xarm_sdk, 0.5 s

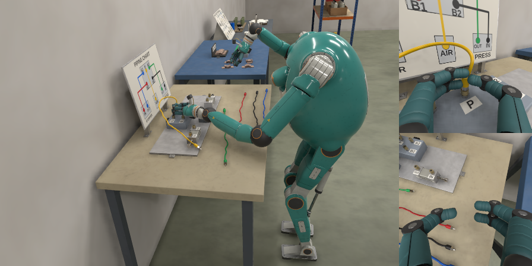R 425 -359 1024, 55 19 -81, 34 -94 1, 28, tips 0 -23 130, 12 22 131, -12 22 131. L 676 52 936, 86 -51 -5, -51 -86 -4, 1, tips 0 12 130, 12 -2 131, -12 -11 132. Base. Camera 179 1526 1604, 22 -85 -48, -97 -21 -8
right.set_servo_cartesian([424.8, -359.0, 1024.1, 179.5, -35.6, 20.1])
right.set_gripper_position(190)
right.move_thumb(0.0, -23.1, 129.6)
right.move_index(11.5, 22.4, 130.7)
right.move_middle(-11.5, 22.0, 130.6)
left.set_servo_cartesian([675.6, 51.9, 936.0, -140.6, -86.5, -69.9])
left.set_gripper_position(9)
left.move_thumb(0.0, 11.8, 130.3)
left.move_index(11.5, -2.2, 130.6)
left.move_middle(-11.5, -11.2, 131.8)
base.move(0.0, 0.0, 0.0)

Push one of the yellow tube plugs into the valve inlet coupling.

right.set_servo_cartesian([428.2, -359.4, 1022.5, 179.6, -35.5, 20.0])
right.move_thumb(0.0, -23.6, 129.7)
right.move_index(11.5, 22.7, 130.4)
right.move_middle(-11.5, 22.7, 130.4)
left.set_servo_cartesian([679.1, 51.4, 933.9, -138.0, -86.5, -72.6])
left.set_gripper_position(0)
left.move_thumb(0.0, -10.4, 111.8)
left.move_index(11.5, 17.5, 116.0)
left.move_middle(-11.5, 9.8, 117.3)
base.move(-0.1, -0.1, 0.0)
